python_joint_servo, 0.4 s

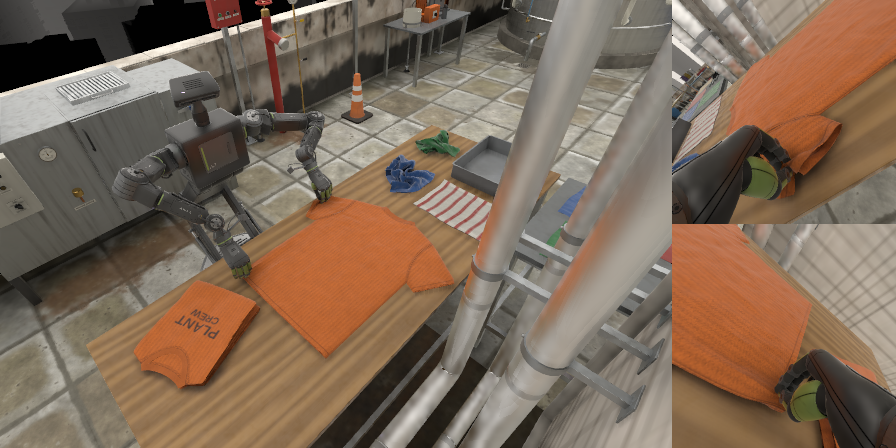R joints -61 142 36 102 59 -36 84, 557 -230 27, 1 -1 -100, 100 0 1, 0, tips 15 51 119, 21 55 125, 4 55 124, -12 51 122, -28 53 110. L joints 59 67 -67 125 46 -71 60, 452 259 26, 0 -1 -100, -100 0 0, 0, tips 16 -46 121, 21 -59 125, 4 -56 124, -12 -53 122, -27 -55 109. Torso joints 327. Base. Camera 1474 -590 1113, -54 49 -68, 70 71 -4
right.servo_j([-1.068, 2.484, 0.622, 1.782, 1.035, -0.626, 1.464])
right.gripper.move(0.000)
right.move_thumb(0.015, 0.051, 0.119)
right.move_index(0.021, 0.055, 0.125)
right.move_middle(0.004, 0.055, 0.124)
right.move_ring(-0.012, 0.051, 0.122)
right.move_little(-0.028, 0.053, 0.110)
left.servo_j([1.025, 1.176, -1.172, 2.183, 0.797, -1.235, 1.054])
left.gripper.move(0.000)
left.move_thumb(0.016, -0.046, 0.121)
left.move_index(0.021, -0.059, 0.125)
left.move_middle(0.004, -0.056, 0.124)
left.move_ring(-0.012, -0.053, 0.122)
left.move_little(-0.027, -0.055, 0.109)
torso.move(0.327)
base.move(0.000, 0.000, 0.000)

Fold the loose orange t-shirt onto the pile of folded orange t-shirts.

right.servo_j([-1.007, 2.463, 0.614, 1.837, 1.065, -0.650, 1.449])
right.move_thumb(0.018, 0.065, 0.111)
right.move_index(0.020, 0.040, 0.118)
right.move_middle(0.005, 0.049, 0.121)
right.move_ring(-0.012, 0.052, 0.122)
left.servo_j([1.060, 1.202, -1.140, 2.232, 0.855, -1.285, 1.049])
left.move_thumb(0.019, -0.067, 0.110)
left.move_index(0.020, -0.041, 0.118)
left.move_middle(0.004, -0.051, 0.121)
left.move_ring(-0.012, -0.054, 0.122)
